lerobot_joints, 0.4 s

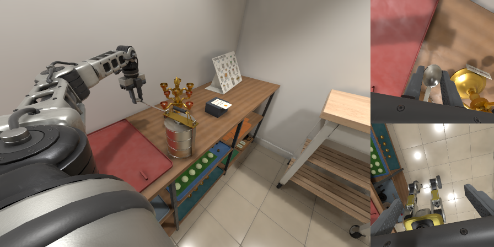R joints 152 34 -119 94 -41 99 -129, 370 -163 1253, 0 0 -100, 0 -100 0, 110. L joints 81 81 -74 54 -95 95 72, 362 663 991, 0 0 -100, 99 17 0, 29. Torso joints 429. Base. Head 45 38. Camera 101 61 1314, 56 56 -62, 71 -71 0
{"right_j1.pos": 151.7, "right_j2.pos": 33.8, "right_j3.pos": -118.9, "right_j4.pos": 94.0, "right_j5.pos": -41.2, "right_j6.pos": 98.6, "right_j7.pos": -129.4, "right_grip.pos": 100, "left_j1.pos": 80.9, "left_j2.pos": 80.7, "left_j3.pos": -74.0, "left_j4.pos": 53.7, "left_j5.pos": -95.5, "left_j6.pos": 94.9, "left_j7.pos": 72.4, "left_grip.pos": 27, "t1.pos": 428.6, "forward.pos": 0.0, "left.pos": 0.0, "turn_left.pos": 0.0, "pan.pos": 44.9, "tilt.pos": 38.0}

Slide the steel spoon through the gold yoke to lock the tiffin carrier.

{"right_j1.pos": 151.8, "right_j2.pos": 33.9, "right_j3.pos": -118.9, "right_j4.pos": 94.0, "right_j5.pos": -41.2, "right_j6.pos": 98.6, "right_j7.pos": -129.4, "right_grip.pos": 100, "left_j1.pos": 80.3, "left_j2.pos": 81.9, "left_j3.pos": -73.8, "left_j4.pos": 58.3, "left_j5.pos": -94.8, "left_j6.pos": 95.0, "left_j7.pos": 75.9, "left_grip.pos": 18, "t1.pos": 428.6, "forward.pos": 0.0, "left.pos": 0.0, "turn_left.pos": 0.0, "pan.pos": 44.8, "tilt.pos": 38.0}
